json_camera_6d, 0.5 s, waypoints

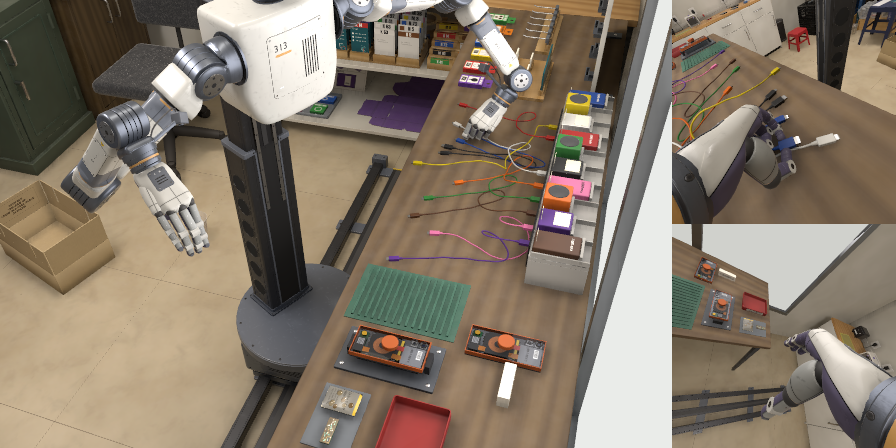R -286 9 1323, 7 75 66, 67 46 -58, 96, tips 15 -12 123, 21 106 124, 4 106 125, -13 107 122, -28 104 102. L 411 -269 2134, -20 56 80, 66 -53 53, 5, tips 19 -32 107, 18 -60 108, 7 -45 63, -10 -43 56, -22 -42 50. Base. Camera 1237, -6 -75 -66
{"right": {"position": [-0.286, 0.009, 1.323], "rotation": [0.741, -0.481, 0.468, 0.668, 0.461, -0.584], "gripper": 0.096, "thumb": [0.015, -0.012, 0.123], "index": [0.021, 0.106, 0.124], "middle": [0.004, 0.106, 0.125], "ring": [-0.013, 0.107, 0.122], "little": [-0.028, 0.104, 0.102]}, "left": {"position": [0.411, -0.269, 2.134], "rotation": [-0.729, -0.632, 0.263, 0.655, -0.533, 0.535], "gripper": 0.005, "thumb": [0.019, -0.032, 0.107], "index": [0.018, -0.060, 0.108], "middle": [0.007, -0.045, 0.063], "ring": [-0.010, -0.043, 0.056], "little": [-0.022, -0.042, 0.050]}, "base": [0.000, 0.000, 0.000]}

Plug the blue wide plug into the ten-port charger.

{"right": {"position": [-0.286, 0.009, 1.323], "rotation": [0.741, -0.481, 0.469, 0.669, 0.460, -0.584], "gripper": 0.096, "thumb": [0.015, -0.012, 0.123], "index": [0.021, 0.106, 0.124], "middle": [0.004, 0.106, 0.125], "ring": [-0.013, 0.107, 0.122], "little": [-0.028, 0.104, 0.102]}, "left": {"position": [0.411, -0.272, 2.133], "rotation": [-0.728, -0.633, 0.263, 0.656, -0.532, 0.535], "gripper": 0.000, "thumb": [0.018, -0.039, 0.103], "index": [0.020, -0.052, 0.105], "middle": [0.007, -0.045, 0.063], "ring": [-0.010, -0.042, 0.056], "little": [-0.021, -0.041, 0.051]}, "base": [0.000, 0.000, 0.000]}
